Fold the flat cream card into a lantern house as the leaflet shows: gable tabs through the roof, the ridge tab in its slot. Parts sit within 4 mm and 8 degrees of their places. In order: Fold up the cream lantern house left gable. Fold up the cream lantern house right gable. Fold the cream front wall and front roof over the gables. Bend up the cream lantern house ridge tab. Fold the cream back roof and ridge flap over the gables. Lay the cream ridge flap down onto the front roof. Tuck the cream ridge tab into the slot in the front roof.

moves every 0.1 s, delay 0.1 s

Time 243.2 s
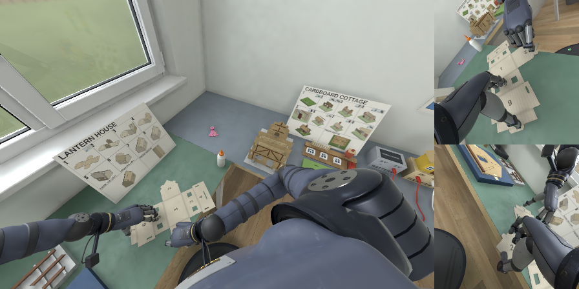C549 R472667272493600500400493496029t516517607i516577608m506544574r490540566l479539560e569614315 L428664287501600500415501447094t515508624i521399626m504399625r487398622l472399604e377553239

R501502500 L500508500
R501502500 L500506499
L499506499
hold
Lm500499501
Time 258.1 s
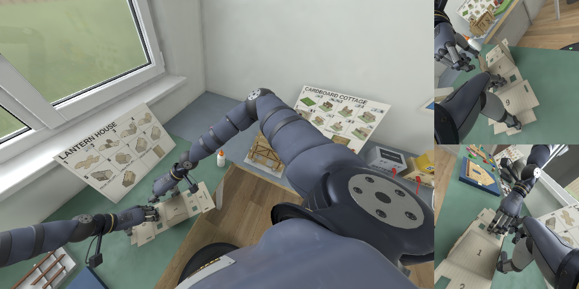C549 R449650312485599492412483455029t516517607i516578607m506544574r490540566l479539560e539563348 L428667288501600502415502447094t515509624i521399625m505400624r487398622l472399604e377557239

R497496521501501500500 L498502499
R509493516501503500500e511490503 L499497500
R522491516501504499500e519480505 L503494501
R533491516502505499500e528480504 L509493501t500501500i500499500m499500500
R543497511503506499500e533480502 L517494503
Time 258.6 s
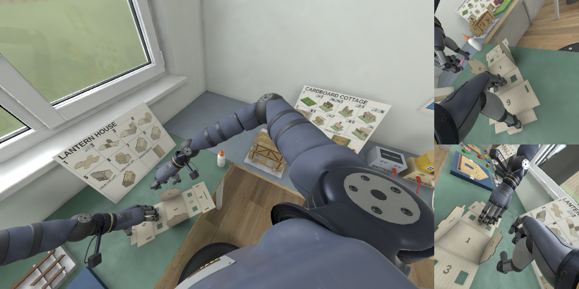C549 R452647323486599493411484458029t516517607i516578607m506544574r490540566l479539560e548563348 L429665288501600501415501447093t515507625i521399625m504399625r487398622l472399604e378554239

R548506505503506498500e533481500 L524496505
R541511499502505498500e524486499 L521499505t500499500
R532512493501504498500e518495498 L515501505
R528513490501504498500e529512494 L512503505
R531518486502504499500e545533486 L509504503
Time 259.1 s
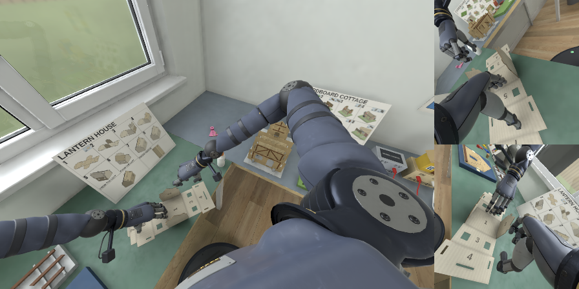C549 R474649325488599499407488467029t516517607i516578607m506544574r490540566l479539560e562555348 L438664290501600500415501447094t515508624i521398625m504399625r487398622l472399604e381553247

R536524482502505499500 L506506502
R535527481503506498500 L504507501t500501500
R528527483503506498500 L501507501
R517525488502504499500 L499506500
R508521493502503499500 L499507499
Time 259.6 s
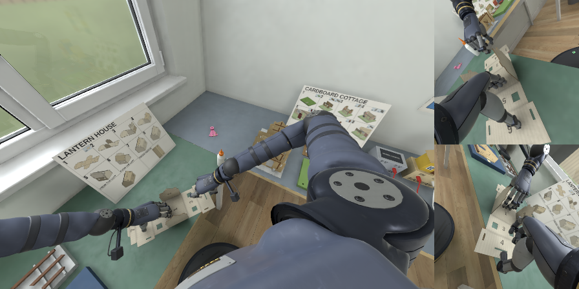C549 R491662317491599504403492476029t516517607i516578607m506544574r490540566l479539560e585575337 L441666292501600501415501447094t515508624i521398625m504400625r487398622l472399604e382556250

R503513497 L499508500m500499501
Lm500498501
R500501501 L498507499
Lt500498500
Lm500497501
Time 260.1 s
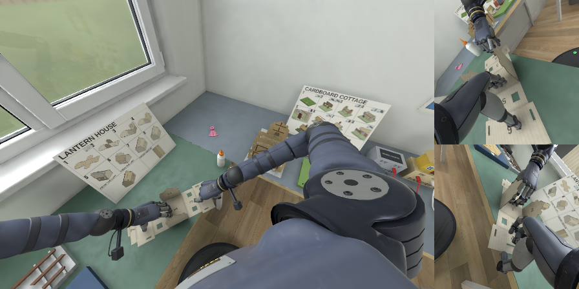C549 R494668315492599506403493478029t516516607i516578607m506544574r490540566l479539560e587581334 L441667292502600502415502447094t515509624i521398625m504400624r487398622l472399604e382557250

R500503500500500501500
R501507499499501502500 Lt499497501m500496502
R501509498499501502500
R499507499500500502500
R497505500 Lt499497501
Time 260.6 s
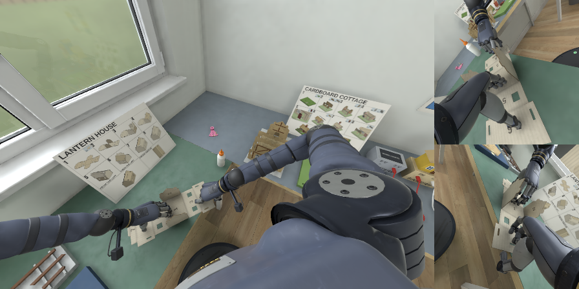C549 R494671314489599506403491479029t516516607i516578607m506544574r490540566l479539560e588583333 L441667292502600502415503447094t515508624i521398625m504400625r487398622l472399604e382557249

R496502500
R496500499 Lm499495501
R496500498
R496499499
R497497499t500501500
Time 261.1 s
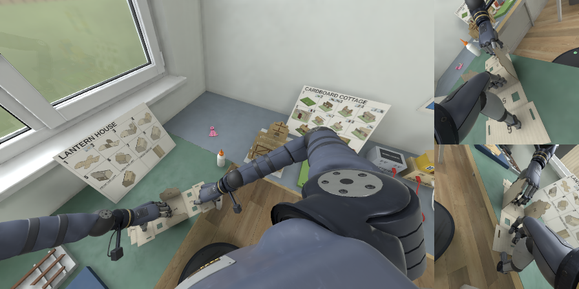C549 R492671314489599506403490479030t516516607i516578607m506544574r490540566l479539560e587584332 L441667292502600502415503447094t515508624i521398625m504400626r487398622l472399604e381557249

R497493499
R496488500 Lm500494500
R495482499499500501500
R494477498499500502500
R491474497499500504500 Lm499493500
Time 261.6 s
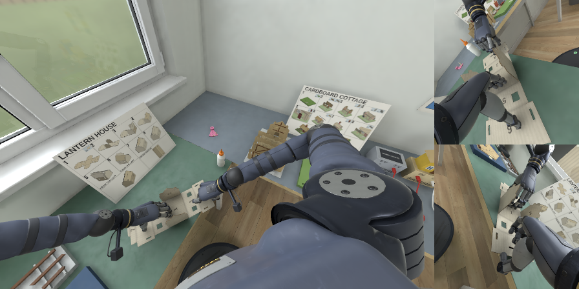C549 R492665313488599505403489479031t516515608i516578607m506544574r490540566l479539560e588582333 L441667292502600502415503447094t515508624i521398625m504400625r487398622l472399604e381557249

R489473495499499506500t501503498 Lt499497500
R486472494498499507500
R484473493497499508500
R482475491497499511500
R480477491497499513500t500501499 Lt500497501m500493500
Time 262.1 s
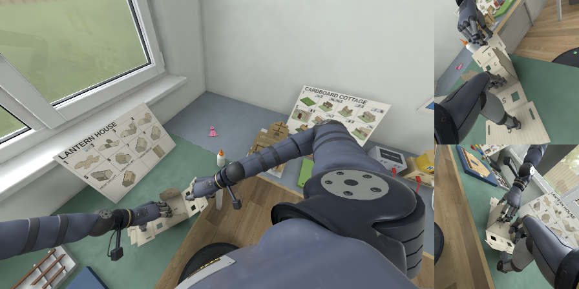C549 R485650310475597502405476478028t516517606i516578607m506544574r490540566l479539560e590578334 L441667292502600502415503447094t515508624i521398625m504399625r487398622l472399604e382557249

R480483492497499513500
R479491494497499513500 Lt500497501
R477494495497499514500t500499500
R475493493497499514500t500498500 Lm499493500
R476495492497499514500
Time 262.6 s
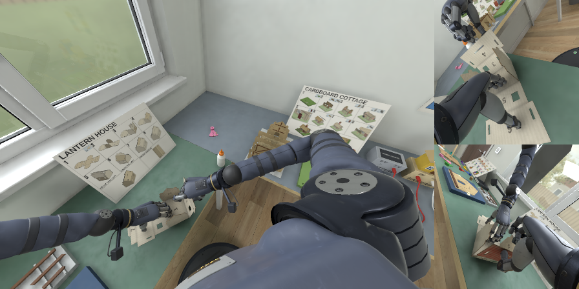C549 R474643305454589497414455478027t516518606i516578607m506544574r490540566l479539560e590585330 L441667292502600502415502447094t515508624i521398625m504399625r487398622l472399604e382557249

R478497492497500514500t500498500
R481501494498500512500
R485504496498499510500 Lm499493500
R490507499498499508500
R495510502498500507500
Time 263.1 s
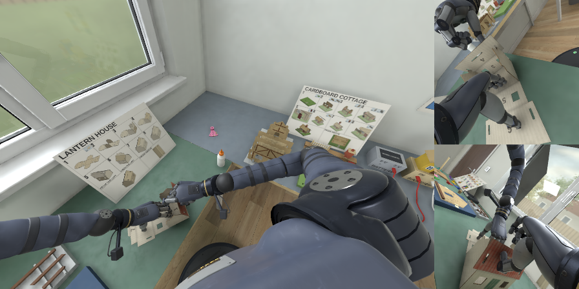C549 R462641301435576492427435479029t516517607i516578607m506544574r490540566l479539560e586598324 L441667292502600502415502447094t515508624i521398625m504399625r487398622l472399604e382557250

R499511503499500505500
R500510501
R497507500500500498500 Lm499494501
R494504499501501495500t500498500 Lt500497501
R493503499501501496500
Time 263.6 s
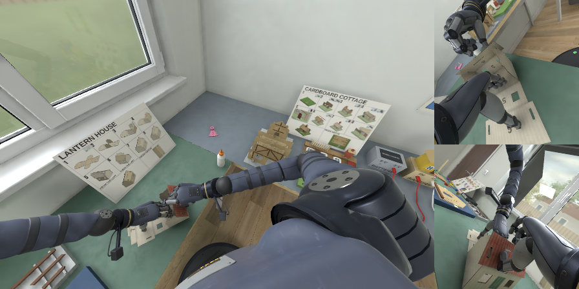C549 R461645301431572491430431480029t516517607i516578607m506544574r490540566l479539560e584602322 L441667292502600502415502447094t515508624i521398625m504398625r487398622l472399604e382557250

R493504498 Lm500494501
R493505499
R495505500t500499500 Lm500494500
R497502501500500499500 L499504499
R499497502500500497500 L499499499498501501500
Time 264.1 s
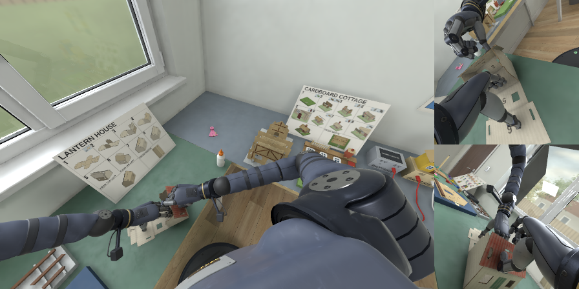C549 R459646301434575492428434480029t515516607i516578607m506544574r490540566l479539560e582602322 L441667292502600502415503447094t515508624i521398625m504398626r487398622l472399604e381557249

R499496502 L499492499
R500497501t500501500 L500486499m500503500
Rt500501500 L501488500t500501500m500505500
Lt500502499m500505499
hold
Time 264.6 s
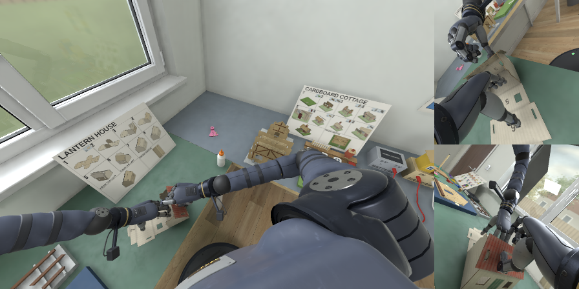C549 R460645301435576492426435480029t516516607i516578607m506544574r490540566l479539560e583601323 L441662291501600501415501447093t515505625i521398625m504396626r487398622l472399604e382551250

Lt500501500m500501500
hold
hold
R501500499
R502500499
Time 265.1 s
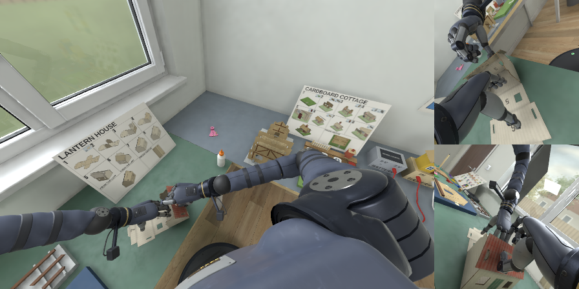C549 R460645301435576492426435480029t516516607i516578607m506544574r490540566l479539560e583601323 L441662291501600501415501447094t515507624i521398625m504398625r487398622l472399604e382551250

R501500499
hold
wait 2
Lm500503500
Lt500501500i498499500m500519496r500513500l501504502
Lt500503499i496497499m501545481r500537492l503527506
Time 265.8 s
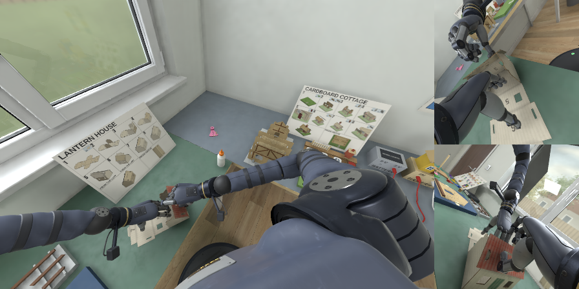C549 R460645300435576492426435480029t516516607i516578607m506544574r490540566l479539560e584601323 L441662291501600501415501447093t515508624i521398625m504401625r487399622l472399604e382551250

Lt500504499i495497499m502550458r502557465l506554492
Lt500504499m502533457r503544450l506555463
Li498498499m501511472r502520461l503529454
Ll500506468
Lm500501497l500499490
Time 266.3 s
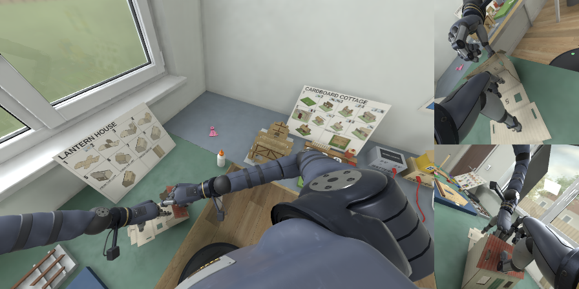C549 R460645300435576492426435480029t516516607i516578607m506544574r490540566l479539560e584601323 L441662291501600501415501447072t515512623i515395624m506456576r490460572l478462568e382551250

R500500500500500499500 Lt500499500i500505501r500499495l501500495
R502499501501502495500 L498499498t500490502i500515502
R504497502502504489500 L494498497t500484501i500516497
R507495504501508482500 L489496496t500485498i500513493
R508494507500513476500e494496506 L485496495t500489493i501512483
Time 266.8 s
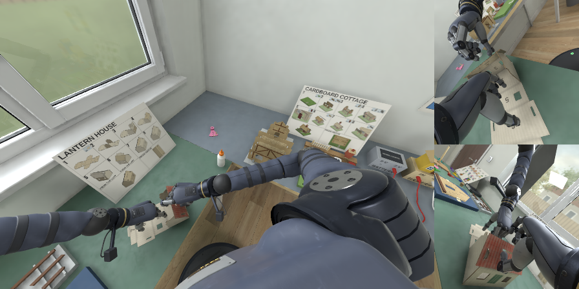C549 R461644301442581495421442481029t516516607i516578607m506544574r490540566l479539560e584600323 L440662290501600500415501447054t515503625i515409625m506457575r490460566l479461560e382551249

R510495508498517474500e489500506 L483496496t501490486i501509486
R510496511496520476500e485505504 L482497497t501491485i500503492
R511499512492523481500e486509499 L482498498500501499500t500496491i500501498
R510501513490526486500e490511496 L482499500501502499500t499499498m500500499e493505483
R509504514489528491500 L482500502501503499500t500496500i501505498m500500498r500500498l500499499e494506485
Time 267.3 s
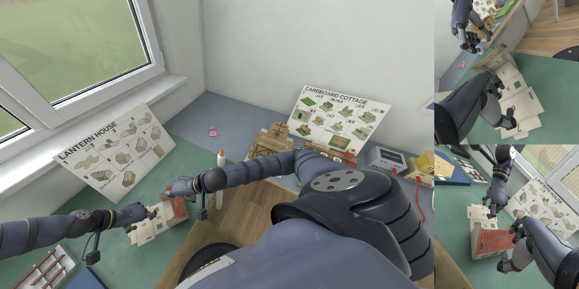C549 R469643307483599499403484520029t516517607i516578607m506544574r490540566l479539560e579601325 L430660289502600501414502448031t516485608i516422608m506457575r490460566l479461560e378549241

R508507515488529496500 L482502503t500499500i500501500m500499500r500500499l500499500e496508488
R505510514487529501500 L482503505500502499500t501499498i500499500m500500501r500500501
R502512513488529505500 L483505505501503499500t500500498r500500501l500500501
R499514509489528508500 L485508505501503499500e497516488
R495515505489528509500 L486510505501502499500e498521488
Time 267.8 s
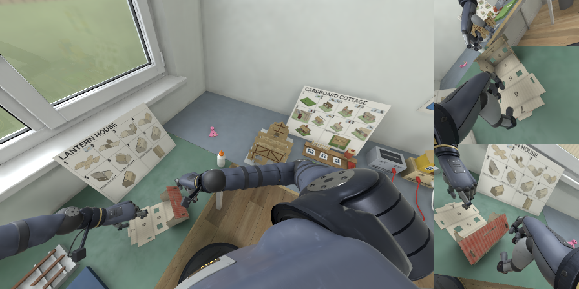C549 R472647313481597485425495566029t516517607i516578607m506544574r490540566l479539560e579609317 L421662291504600502412504452029t516484607i516423607m506457575r490460566l478460560e375555234

R493513501491524509500 L488511504500501499500
R493511498494518507500 L490510502500501499500
R494509497497510505500 L494509501
R495506498 L496507501501501500500
R497503499 L499505500
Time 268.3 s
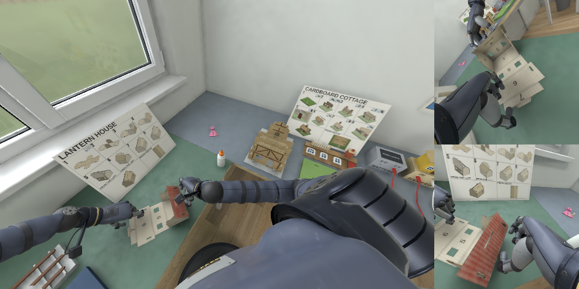C549 R467654314461590482456499590029t516517607i516578607m506544574r490540566l479539560e578618304 L415667292506600503411506455028t516483607i516423607m506457575r490460566l478461560e375563231

L500502500500500500500
L500500500
hold
hold
R499500500 L500503500
R497502500500500499500 L500508500
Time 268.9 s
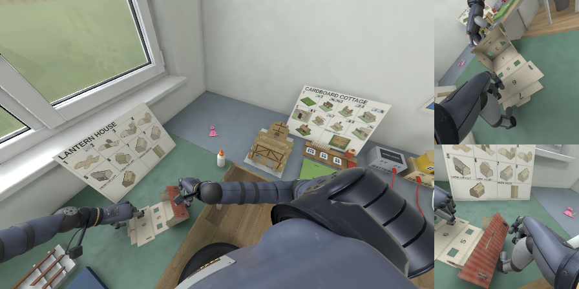C549 R467654314461590483456498590029t516517607i516578607m506544574r490540566l479539560e578619303 L415668292506600503411506455028t516483607i516423607m506457575r490460566l478461560e376564231

R496503499 L500509500
R497502499 L500506500
R499501499 L502503501
L504502501499500501500
L506502502
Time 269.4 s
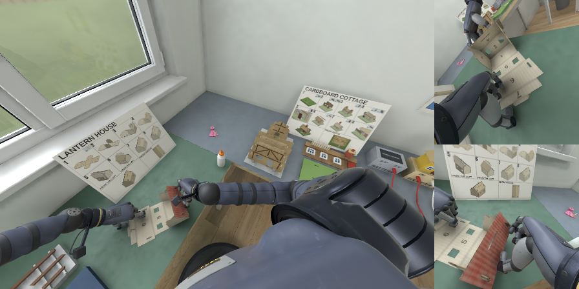C549 R465655313462591483456499590029t516517607i516578607m506544574r490540566l479539560e576620303 L415671293506600503411506455028t516483607i516423607m506457575r490460566l478461560e376566232

L507502503
L505501502
L503500501
L502497500
L502494500501500499500t501500500
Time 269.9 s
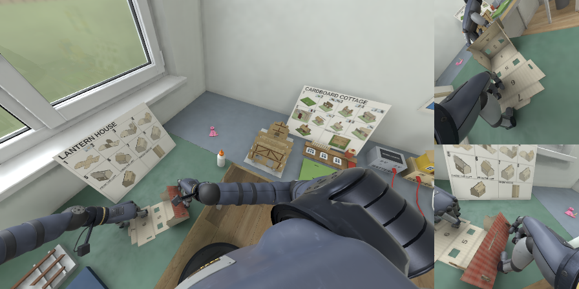C549 R466655313462591482456499590029t515517607i516578607m506544574r490540566l479539560e576620303 L417671294504600502411505455029t516484607i516423607m506457575r490460566l478461560e377566235

Rt501500500 L502488501501500498500
L503482501501500497500
L504479502502500497500
Rt502499500 L506479503502500496500
L508481503502500495500
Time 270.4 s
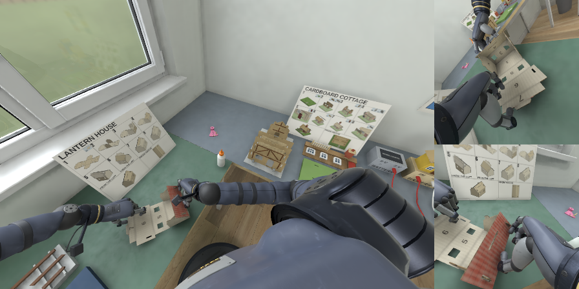C549 R466655313462591482455499590029t515517607i516578607m506544574r490540566l479539560e576619303 L418662294509600505411510455030t517485607i516423607m506457575r490460566l478461560e375562232

L508484504502500494500t500498499
R499501500 L507488503502500494500
L506493502502500495500
L497499497t500498499
L484506491499500501500
